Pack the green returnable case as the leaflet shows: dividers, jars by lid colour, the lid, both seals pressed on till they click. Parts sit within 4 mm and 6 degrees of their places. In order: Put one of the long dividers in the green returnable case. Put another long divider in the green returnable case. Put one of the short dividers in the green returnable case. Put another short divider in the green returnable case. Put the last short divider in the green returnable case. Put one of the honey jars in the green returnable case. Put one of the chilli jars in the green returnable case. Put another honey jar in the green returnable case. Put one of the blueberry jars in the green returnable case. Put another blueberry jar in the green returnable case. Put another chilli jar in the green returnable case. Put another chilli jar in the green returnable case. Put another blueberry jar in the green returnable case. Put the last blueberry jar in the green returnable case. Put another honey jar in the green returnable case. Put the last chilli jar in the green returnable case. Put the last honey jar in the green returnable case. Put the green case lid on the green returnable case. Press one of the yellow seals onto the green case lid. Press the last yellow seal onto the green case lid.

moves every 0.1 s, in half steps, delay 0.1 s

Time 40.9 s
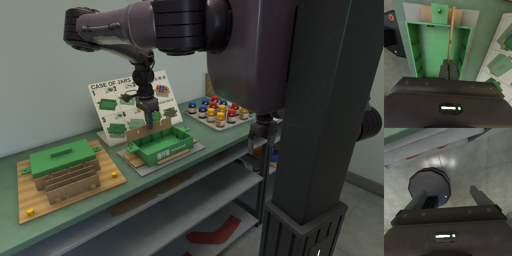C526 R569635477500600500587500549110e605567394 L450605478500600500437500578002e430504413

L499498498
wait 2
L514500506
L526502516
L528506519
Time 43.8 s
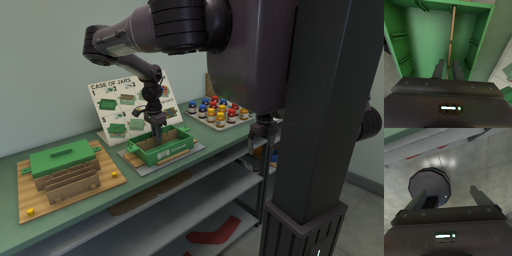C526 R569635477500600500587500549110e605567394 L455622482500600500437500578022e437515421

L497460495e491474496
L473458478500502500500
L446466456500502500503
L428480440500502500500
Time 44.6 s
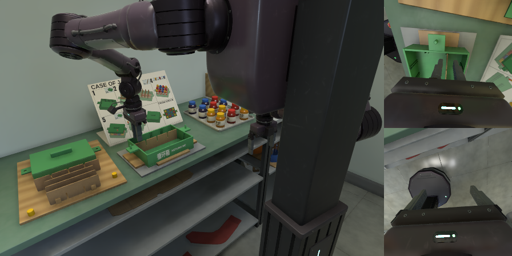C526 R569635477500600500587500549110e605567394 L435613467499600500438499579025e424507403

L421496435
L418496434498502501500
L418496434498502501500
L419496436500502500500
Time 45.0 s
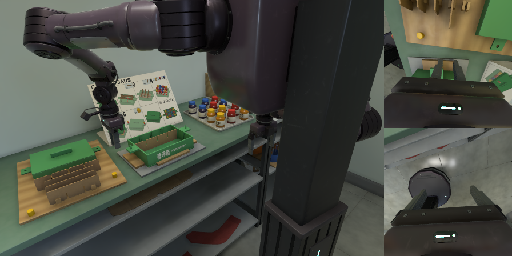C526 R569635477500600500587500549110e605567394 L417613452500600500440500580025e419504389

L419496436500502500500e494490458
L421496435500504500500
L422496437
L428498440
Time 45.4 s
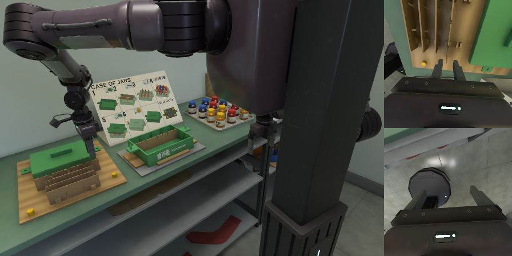C526 R569635477500600500587500549110e605568394 L398612438500600500442500581025e418502378

L437498447499502503500
L456496462
L478496480
L491496491500500500500
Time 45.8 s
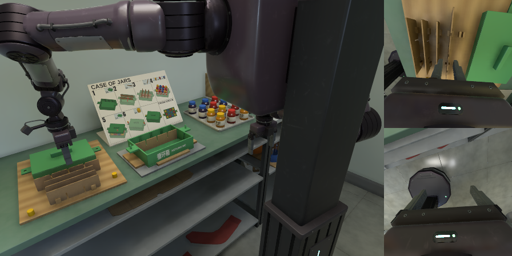C526 R569635476500600500587500549110e605568394 L384612427499600500443500582025e417503373

L500498496
hold
hold
hold
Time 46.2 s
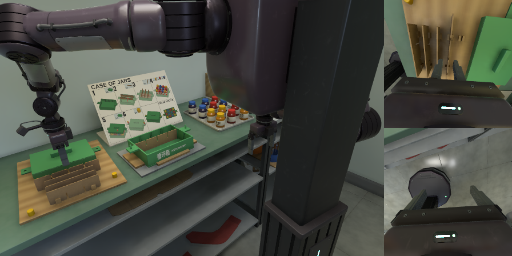C526 R569635477500600500587500549110e605568394 L382612426500600500443500582025e417503372

hold
L503498501
L504496503
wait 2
L504498498
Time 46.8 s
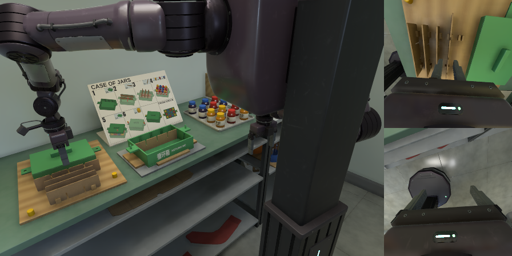C526 R569635477500600500587500549110e605568394 L383612426500600500443500582025e417503373

hold
L502508499
L502528499
L502542499
L503546501
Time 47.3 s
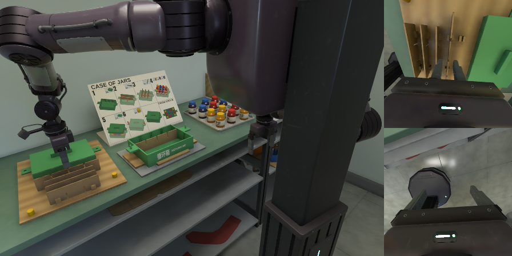C526 R569635476500600500587500549110e605568394 L383616426500600500443500582025e417504374

L502538499500500500475
L502520499
hold
hold
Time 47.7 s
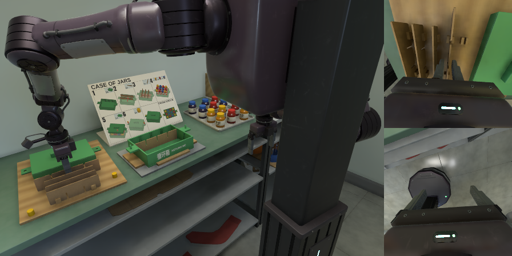C526 R569635477500600500587500549110e605568394 L382624426500600500443500582011e418508378

hold
L504498498
hold
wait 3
L504480498
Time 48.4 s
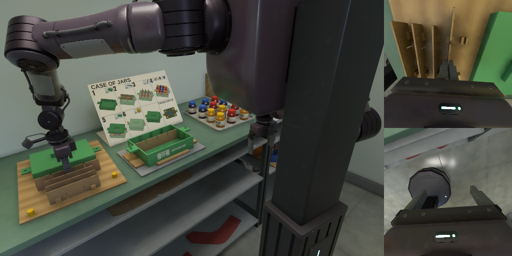C526 R569635477500600500587500549110e605568394 L382624426500600500443500582002e418508377

L504460498
L506438499
L515426503
L530424509
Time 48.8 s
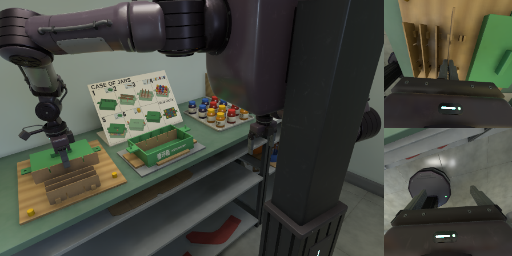C526 R569635477500600500587500549110e605568394 L383614426500600500443500582002e417505373

L548434514
L568452519
L587470524500498500500
L594486530500496500500
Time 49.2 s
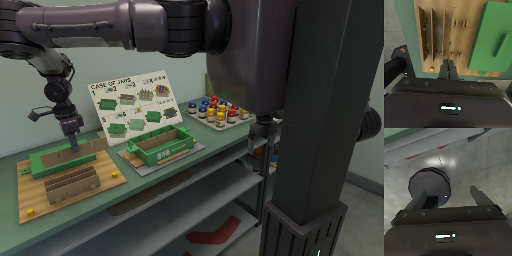C526 R569635477500600500587500549110e605568394 L395601430499600500443500582002e418500367

L595498532
L595506536500498500500
L594506541e501498545
L589506546500498500500
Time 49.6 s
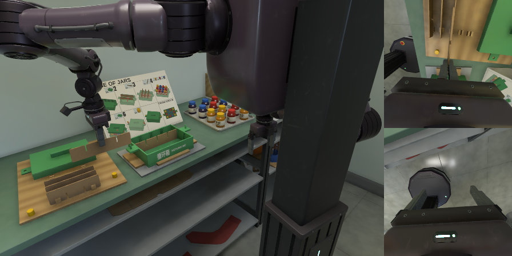C526 R569635477500600500587500549110e605568394 L416601437499600500441500581002e417501369

L589506550
L587506554501498497500
L584506558501496497500
L581508559500496500500e517506579
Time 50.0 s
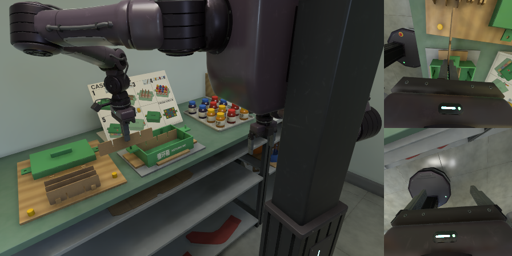C526 R569635477500600500587500549110e605567395 L435603449500600500440500580002e418502383

L579506560e523504583
L573504559500498500500e526510576
L566506553e528514567
Re498506501 L550504539502498499500e524508551
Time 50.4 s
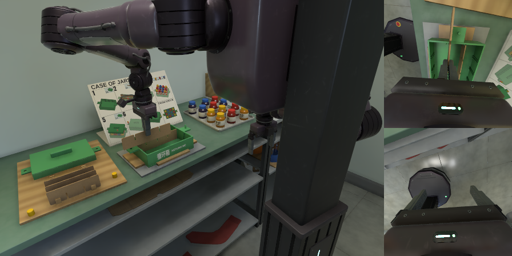C526 R569635477500600500587500549110e605567395 L452605462500600499438500578002e423504401

L531500525
L514498510
L505498502500500500500
L501500497
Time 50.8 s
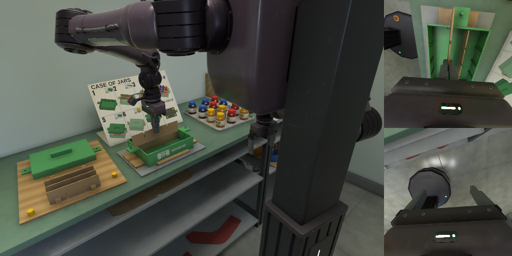C526 R569635477500600500587500549110e605567394 L458605468500600500437500578002e427505408

hold
hold
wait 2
L499500498
hold
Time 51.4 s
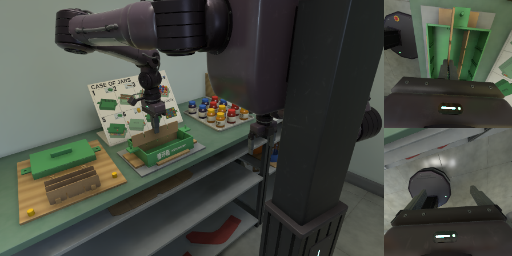C526 R569635477500600500587500549110e605567394 L457605467500600500437500578002e427505408

L501498497
hold
hold
L514500506
L529502512
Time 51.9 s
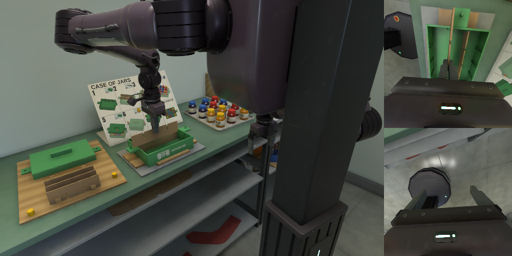C526 R569635477500600500587500549110e605567394 L457605467500600500437500578002e427505408

L532506515
L530510514501498502500
L518518509
L505528502
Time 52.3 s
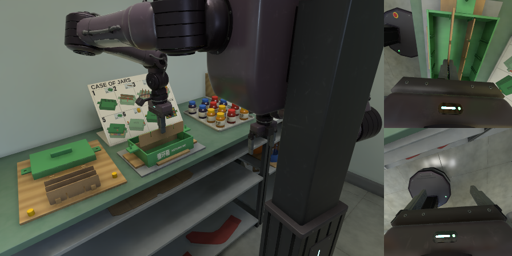C526 R569635477500600500587500549110e605567394 L464608471499600500437500577002e430507413

L501536497
L501540497
L501542497
L501540497
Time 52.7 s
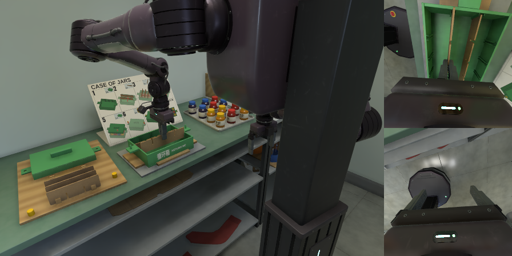C526 R569635477500600500587500549110e605567394 L464616471499600500437500577002e431511415

L502530499
L501518497
L501508497
hold
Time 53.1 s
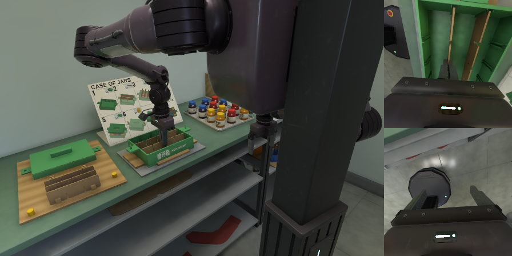C526 R569635477500600500587500549110e605567394 L464622471499600500437499578002e433515416

hold
L501500497500500500520
hold
hold
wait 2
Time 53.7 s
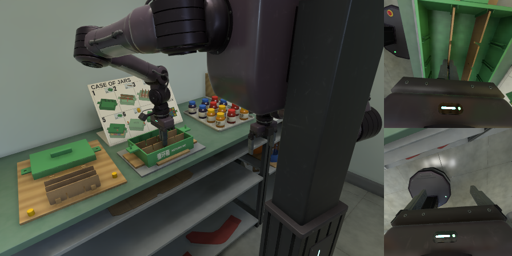C526 R569635477500600500587500549110e605567394 L464622471499600500437499578011e433515416

hold
L502488499
L502468499e496476500
L488458486e486472487
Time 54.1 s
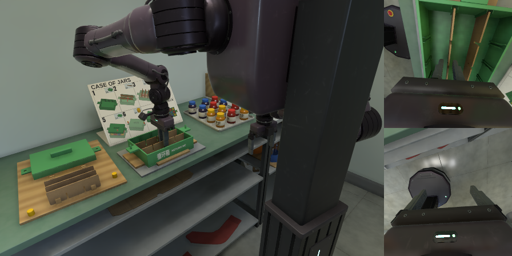C526 R569635477500600500587500549110e605567394 L464621471499600500437499577022e432515415

L466460461500502500500e469474458
L445472438e460478435
L433488427499502498500e460486424
L426496423500502500500e466484421
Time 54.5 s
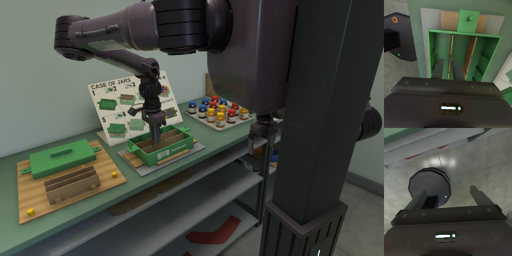C526 R569635477500600500587500549110e605567394 L455613461499600500438499578022e426508406

L426498423500502500500e472484420
L425496431500502500500e478490419
L421496435500502500500
L416498438498502501503
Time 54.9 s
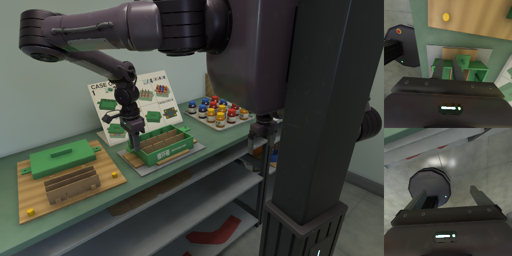C526 R569635477500600500587500549110e605567394 L438613445500600500439499579022e419505387

L414498443498502501500
L411496447500504500500
L409496451
L410496452501502502500e500492466
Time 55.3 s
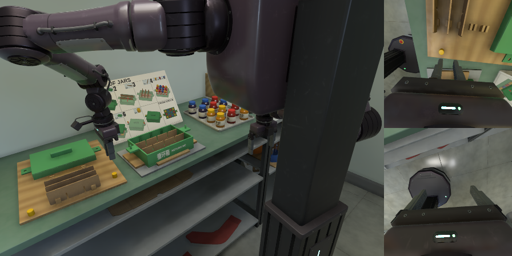C526 R569635477500600500587500549110e605567394 L418613433500600500441500581025e417504371

L408496453501504502500
L410496457
L415496458498502501500
L430496469
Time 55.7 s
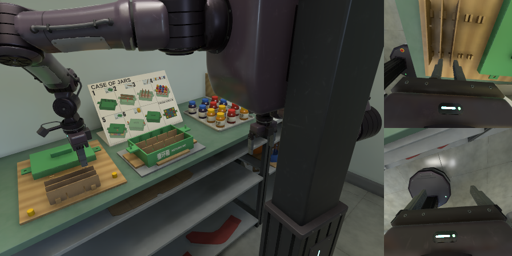C526 R569635477500600500587500549110e605567395 L397612423500600501443499582025e418503364

L453498479
L476498488
L493496495
hold
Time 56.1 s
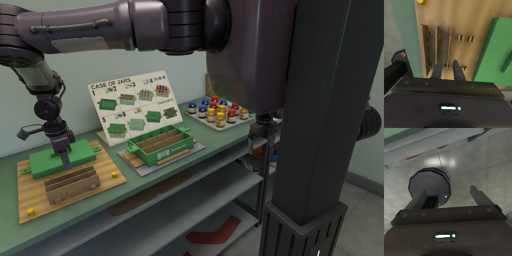C526 R569635477500600500587500549110e605567395 L387612419500600500443500582025e418503364

hold
hold
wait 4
L494498492500502500500
L484498486
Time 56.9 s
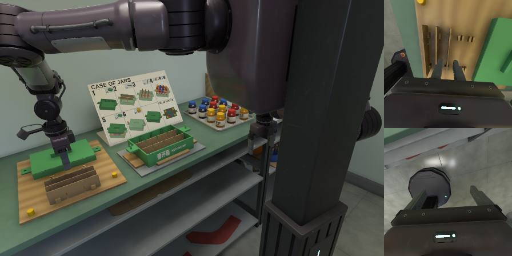C526 R569635477500600500587500549110e605567395 L387612419499600500443500582025e418503364

L479500482
L483500484
L490498489
hold
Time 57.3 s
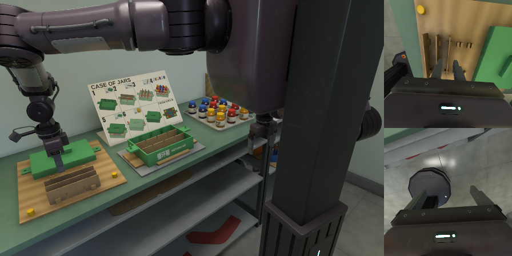C526 R569635477500600500587500549110e605567395 L383612416500600500444500583025e418503363

hold
hold
L503516501
L502536499
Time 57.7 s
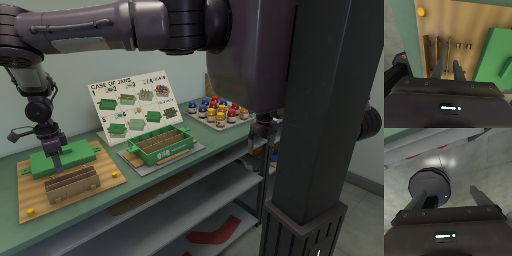C526 R569635477500600500587500549110e605567394 L382613416500600500444500583025e418503363

L502546499
L503544501500500500475e500510530
L504528498e499506521
L502508499
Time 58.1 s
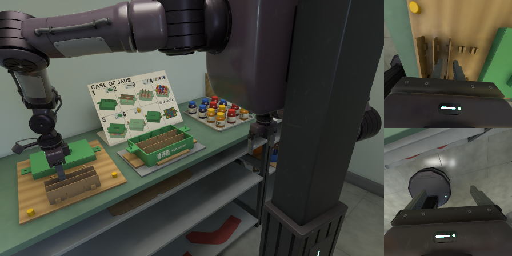C526 R569635477500600500587500549110e605567395 L382623416500600499444501583025e418506368

hold
hold
hold
hold
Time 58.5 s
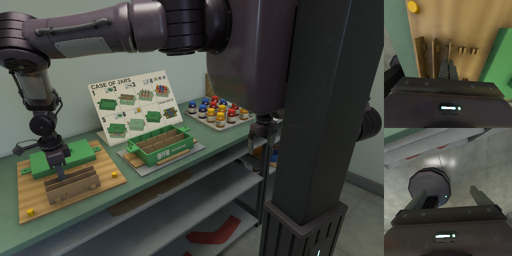C526 R569635476500600500587500549110e605567394 L382623416500600500444500583002e418507369

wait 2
L504478498
L504456500
L509434504
L516420510
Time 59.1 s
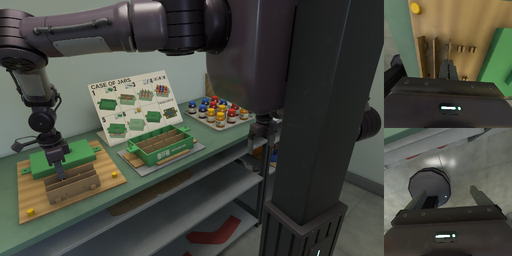C526 R569635477500600500587500549110e605567394 L382619416500600500444500583002e418505366

L528426519500504500500
L540440529500510500500
L548458536500522500500
L553472540499532498500
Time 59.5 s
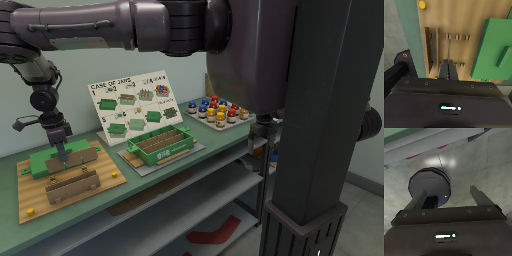C526 R569635476500600500587500549110e605567394 L388604420499600500447499585002e418501361

L561482547499538498500
Re501502502 L569492550500538500500e496488536
L574498556500536500500
L578498559500536500500
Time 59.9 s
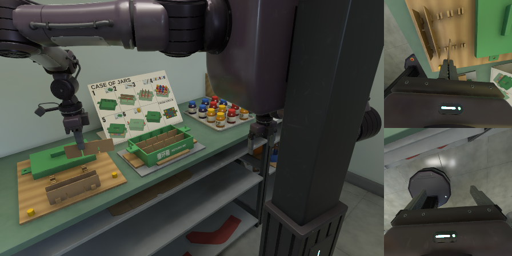C526 R569635477500600500587500549110e605567394 L401600430500600500471500596002e418499365

L581502559500538500500
L581504559500538500500
L578502559500536500500
L578500559502536499500e510492571
